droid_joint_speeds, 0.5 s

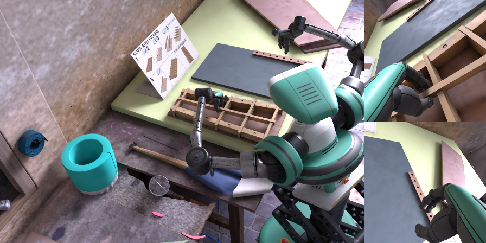R joints 149 70 -89 113 79 -105 65, 533 -326 266, 0 -1 -100, 87 -50 1, 30, tips 15 24 124, 24 69 125, 6 70 125, -10 40 66, -21 39 59. L joints 103 43 -69 97 94 -68 -13, 603 63 86, -2 -4 -100, -44 90 -2, 7, tips 15 -36 125, 23 -57 126, 6 -58 125, -10 -42 56, -22 -42 51. Torso joints 63. Base. Camera -460 969 1445, 59 -38 -71, -63 -76 -12

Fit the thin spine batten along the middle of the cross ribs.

[0.00, 0.00, 0.00, 0.00, 0.00, 0.00, 0.00, 0.69, 0.000, 0.000, 0.000, 0.000, 0.000, 0.000, 0.000, 0.000, 0.000, 0.000, 0.000, 0.000, 0.000, 0.000, 0.000, -0.03, -0.01, -0.01, -0.02, -0.01, 0.01, -0.01, 1.00, 0.000, 0.000, 0.000, 0.000, 0.000, 0.000, 0.000, 0.000, 0.000, 0.000, 0.000, 0.000, 0.000, 0.000, 0.000, 0.000, 0.000, 0.000, 0.000]
